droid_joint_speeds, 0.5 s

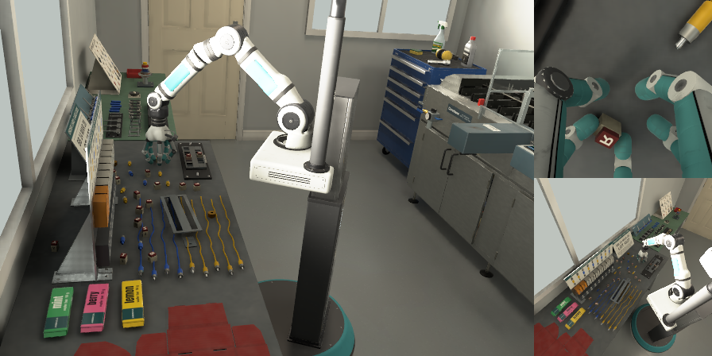R joints 5 41 96 5 44 -18, 614 -30 23, -4 6 -100, 98 18 -2, 50, tips 0 -34 146, 30 -10 146, 19 26 146, -19 27 146, -31 -10 146. Torso joints 693. Base. Camera -221 1751 883, 19 -89 -42, -97 -24 8

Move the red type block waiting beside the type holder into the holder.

[0.00, -0.07, 0.02, 0.00, 0.05, 0.01, 0.69, 0.000, 0.000, 0.000, 0.000, 0.000, 0.000, 0.000, 0.000, 0.000, 0.000, 0.000, 0.000, 0.000, 0.000, 0.000, 0.000, 0.000, 0.000, 0.000]
